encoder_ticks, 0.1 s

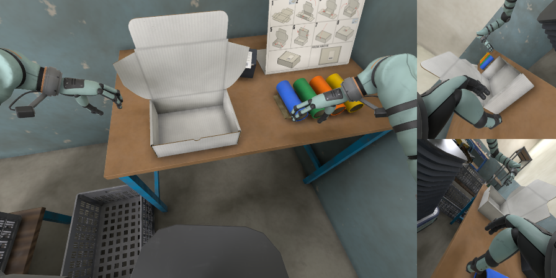R joints 38 51 -9 85 132 -113 -29, 495 -292 899, 1 8 -100, 5 100 9, 70, tips 13 -2 105, 18 80 105, 3 81 106. L joints 29 71 -11 103 133 -80 -25, 467 296 960, 8 -20 -98, -34 92 -21, 44, tips 13 -11 104, 18 -68 105, 3 -68 105. Torso joints 227. Base. Head 2 50. Camera 142 7 1336, 53 2 -85, 3 -100 0
2482,2633,1943,3018,3547,762,1715,70,13,-2,105,18,80,105,3,81,106,2375,2861,1927,3224,3559,1143,1760,44,13,-11,104,18,-68,105,3,-68,105,227,0,0,2048,2067,2615

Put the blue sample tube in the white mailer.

2484,2632,1945,3001,3551,757,1704,71,13,-2,105,18,81,105,3,81,106,2389,2857,1916,3226,3550,1144,1772,44,13,-11,104,18,-68,105,3,-68,105,227,11,-27,2080,2067,2615
